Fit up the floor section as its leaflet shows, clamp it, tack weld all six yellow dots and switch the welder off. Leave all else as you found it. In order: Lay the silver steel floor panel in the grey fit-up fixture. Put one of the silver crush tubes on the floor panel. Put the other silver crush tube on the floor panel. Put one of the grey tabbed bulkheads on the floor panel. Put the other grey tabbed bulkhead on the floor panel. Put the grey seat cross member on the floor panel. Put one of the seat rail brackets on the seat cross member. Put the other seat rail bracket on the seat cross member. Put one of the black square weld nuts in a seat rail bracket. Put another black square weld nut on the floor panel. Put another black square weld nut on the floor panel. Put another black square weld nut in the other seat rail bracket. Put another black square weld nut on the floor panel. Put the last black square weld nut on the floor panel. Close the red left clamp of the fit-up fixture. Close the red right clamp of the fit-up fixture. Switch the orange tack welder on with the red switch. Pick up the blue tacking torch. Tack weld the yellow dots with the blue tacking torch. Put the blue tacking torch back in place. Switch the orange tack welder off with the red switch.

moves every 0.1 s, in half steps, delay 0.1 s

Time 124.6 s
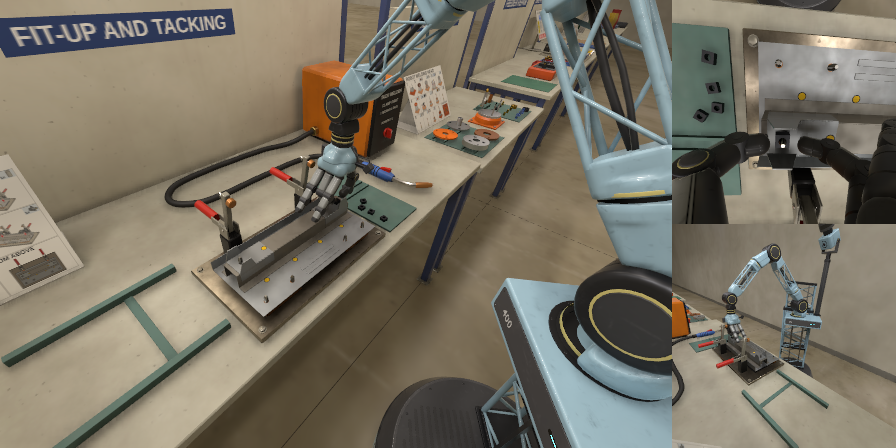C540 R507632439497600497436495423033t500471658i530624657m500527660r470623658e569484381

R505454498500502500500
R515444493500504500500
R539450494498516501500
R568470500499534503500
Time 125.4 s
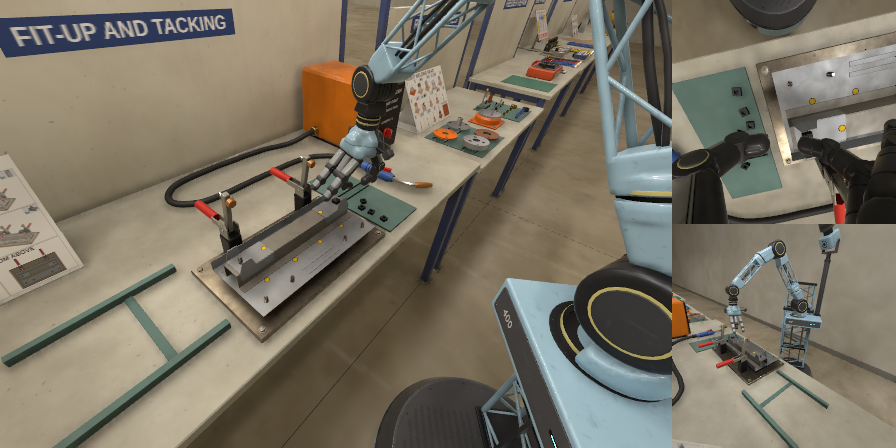C540 R524621444493600498411493455033t500471658i530625657m500527660r470623659e579476375

R557510578498572505500
R550528578500570504500
R532560571499556503500
R508590558501534502500
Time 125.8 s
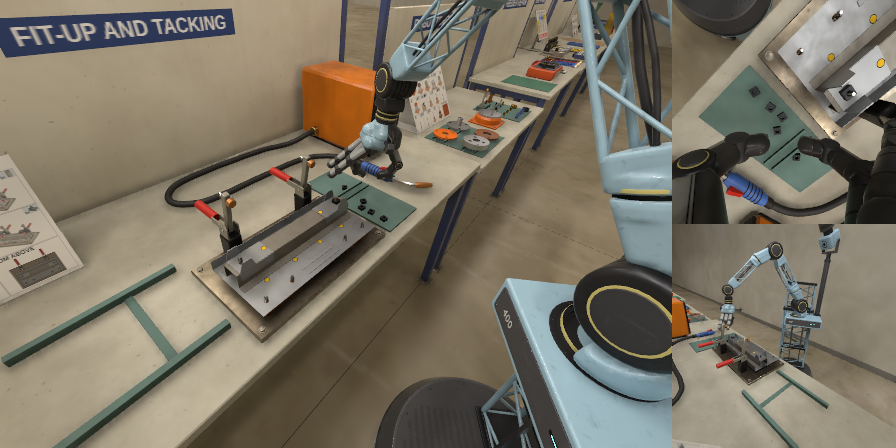C540 R535624460489599501401489504033t500471658i530625657m500527660r470623659e578481382

R487608541501518502500
R481606531
R483586521502504499500r500503497
R487560515
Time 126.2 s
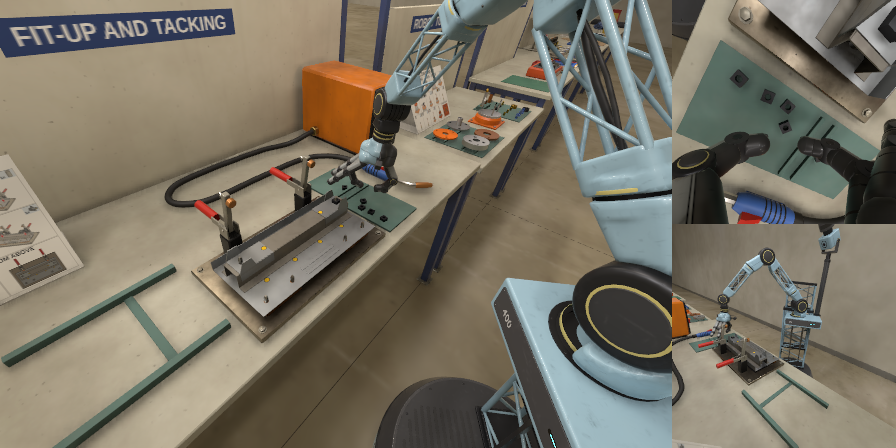C540 R533644468488599501402488516033t500471658i530625657m500527660r470623659e572494395

R490534507503500501500
R495514502
hold
R499500498500500500500
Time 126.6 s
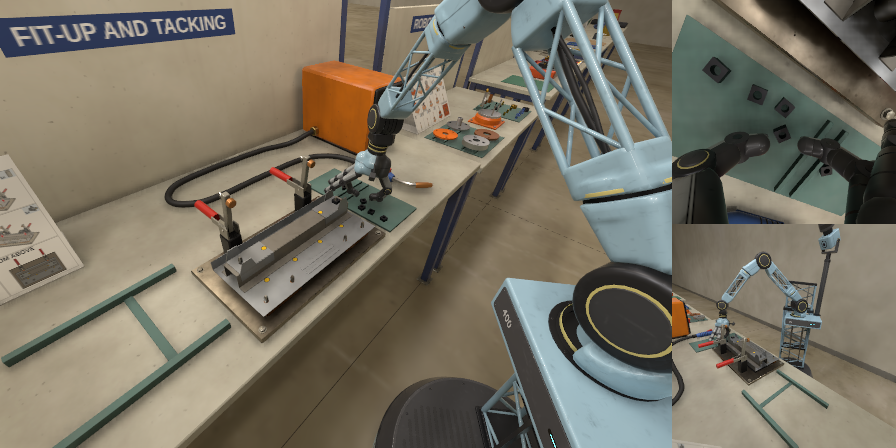C540 R531651470488599502402488517033t500471658i530625657m500527660r470622659e571497398

R500500500
hold
hold
hold
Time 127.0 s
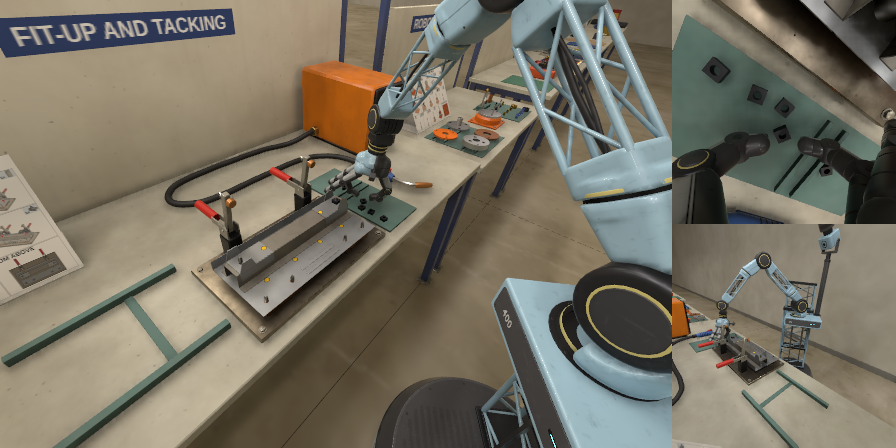C540 R531651470488599502402488517033t500471658i530625657m500527660r470622659e571497398

R499510498t500504500m500497500r500502498
R498518496500498500500t500505500m500495500
R498518496t500505500
Rm500495500
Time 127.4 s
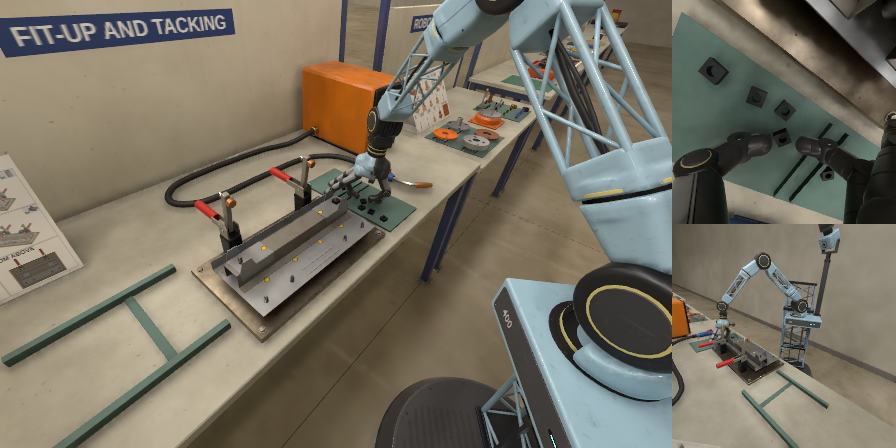C540 R531653470488599502402488516025t500475658i530625657m500523660r470621660e571498399

Rt500503500m500495500
Rt500503500m500495500
Rt500503500m500495500
Rt500504499m500495500
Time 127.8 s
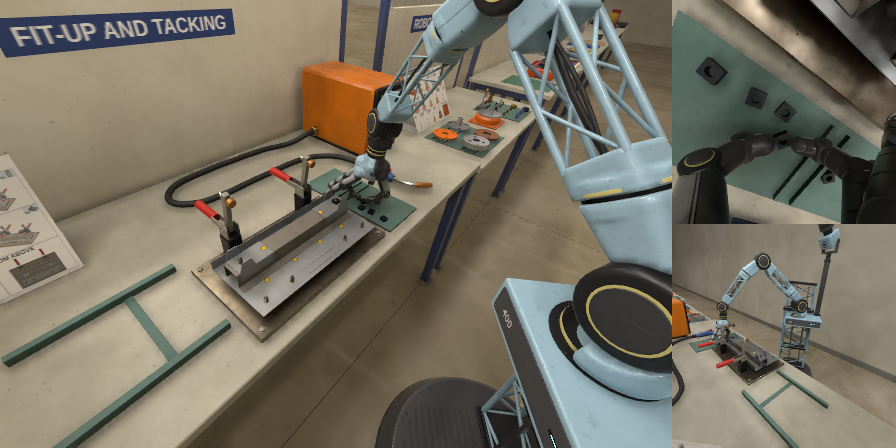C540 R531654469488599502402488516016t500478658i530625657m500517660r470621660e571498399

Rt500504499m500495500
Rt500504500m500495500
Rt500500499m500499499
R500498500t500501498i500497502m500496497r500502498
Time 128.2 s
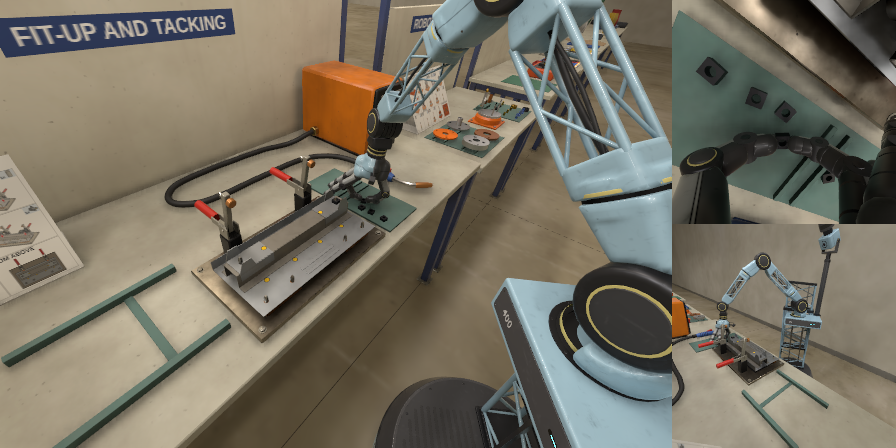C540 R531653469488599502402488516011t500480659i530625657m500515661r470621660e571498399

R500496500t500503497i500493506m500493495r500498502
R500482500t500504498i500492506m500492496r500494505
R500468500t500505498i500492506r500492506
R499444494500496500500i500492506m500492496r500492506
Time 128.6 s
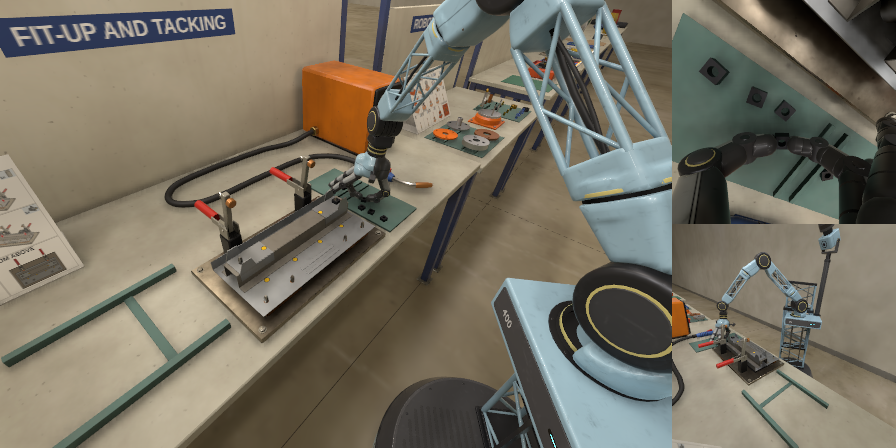C540 R531650470488599502402488516011t500479658i530616664m500514660r470616665e571496397

R499422483500488500500i500492505r500494505
R498402470500480500500i500492505r500493504
R495392459500474500500i500492505r500496503
R492396442499464498500i500492505r500499501
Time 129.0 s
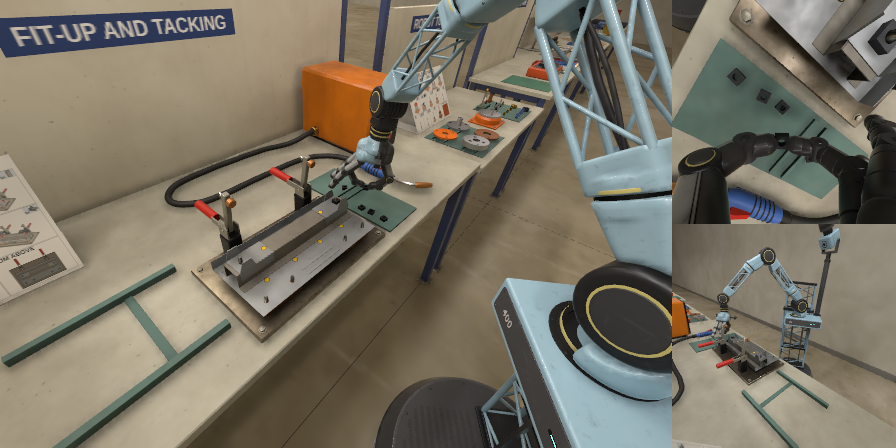C540 R531632464488599501401488504011t500479658i530606670m500514660r470605672e576485387

R492412427499452498500i500492505
R491442412497442499500i500492504
R490472404497436499500
R487502398497434499500
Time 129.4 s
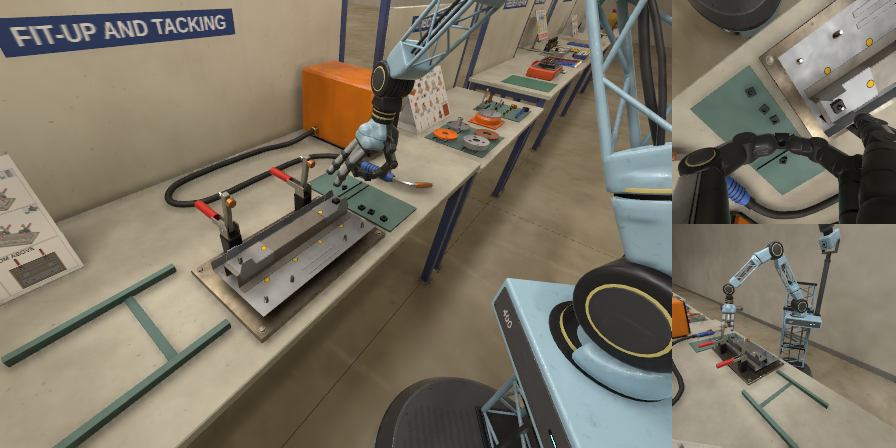C540 R529619448489599497406489467011t500479658i530597675m500514660r470608670e582475375

R487528396497434499500i500498501
R490554408496442500500
R492574429496454502500
R495576450498466501500
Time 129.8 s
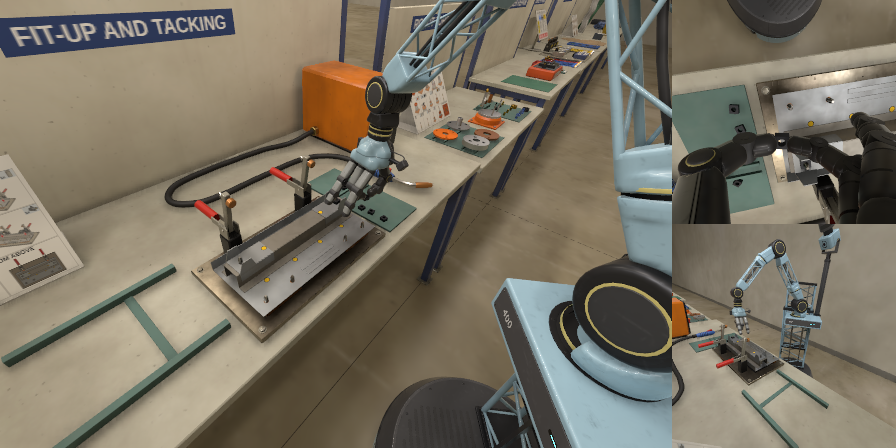C540 R527629429491599492427489433011t500479658i530595676m500514660r470608670e583475375

R497562464498478501500
R497534479500488500500
R500514491
hold
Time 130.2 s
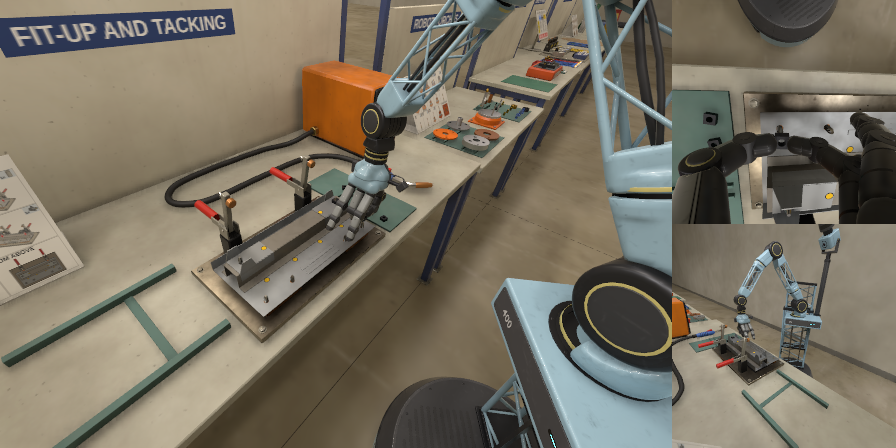C540 R526637424492599491435488425011t500479658i530595676m500514660r470608670e581478379

hold
hold
R500500500
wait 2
R500502500504498498500
R501504497506498495500
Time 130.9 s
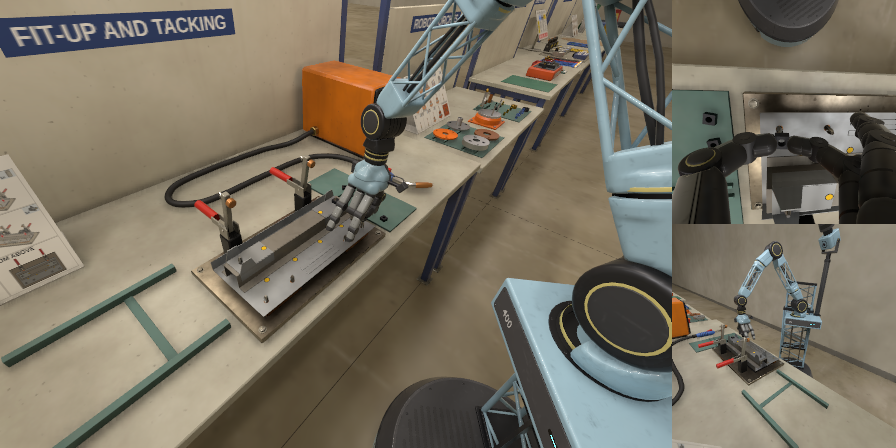C540 R526638425493599492435489425011t500479658i530595676m500514660r470608670e580478379

R501506497508498494500
R501508497507498492500
R502510499
R499514498
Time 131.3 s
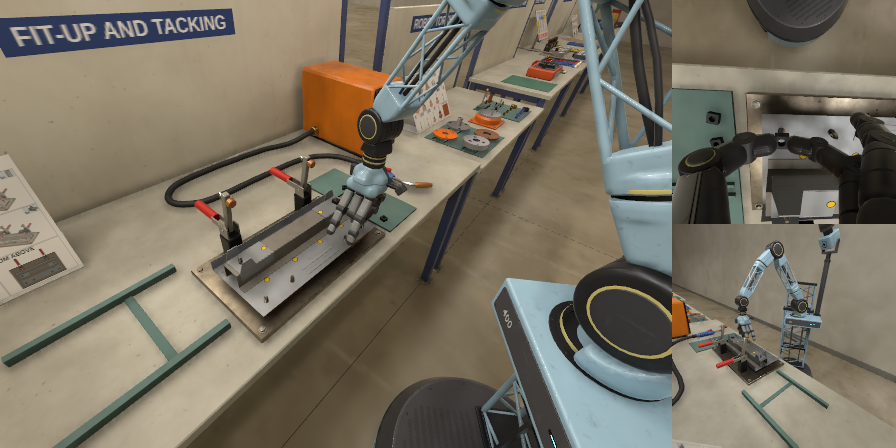C540 R527639424497600496435495424011t500479658i530595676m500514660r470608670e576478377

R502516499502500499500
R502518499
R499518498
R500516500
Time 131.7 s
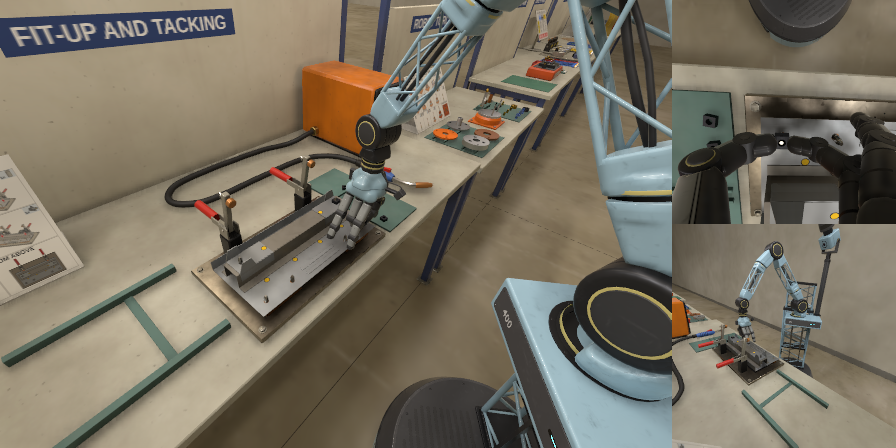C540 R527643424497600497435496424011t500479658i530595676m500514660r470608670e574479378

R500510500
hold
hold
Rt500504498m500494497
Rt500501499m500498499
